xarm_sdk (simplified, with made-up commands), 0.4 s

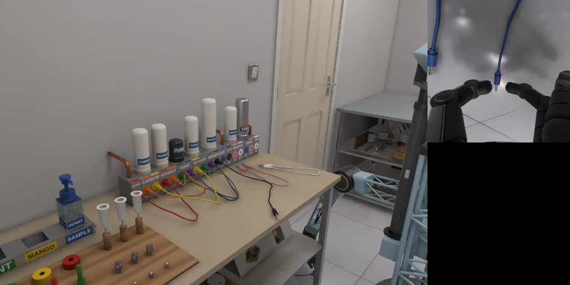R 223 654 36, 20 -8 -98, 55 83 5, 25, tips 0 -25 158, 30 122 159, 0 23 160, -30 124 157. Base. Camera -1349 -71 1415, 67 67 -33, 71 -70 0
arm.set_servo_cartesian([223.2, 654.3, 36.4, 177.3, 12.0, 145.8])
arm.set_gripper_position(140)
arm.move_thumb(0.0, -25.2, 157.7)
arm.move_index(30.3, 122.0, 159.4)
arm.move_middle(0.0, 23.3, 160.0)
arm.move_ring(-30.3, 124.2, 156.8)
base.move(0.0, 0.0, 0.0)

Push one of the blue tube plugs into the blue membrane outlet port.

arm.set_servo_cartesian([222.3, 654.1, 5.2, 176.8, 11.7, 145.7])
arm.set_gripper_position(141)
arm.move_thumb(0.0, -25.2, 158.2)
arm.move_index(30.3, 125.9, 155.6)
arm.move_middle(0.0, 22.8, 160.3)
arm.move_ring(-30.3, 124.0, 157.6)
base.move(0.1, 0.0, 0.0)
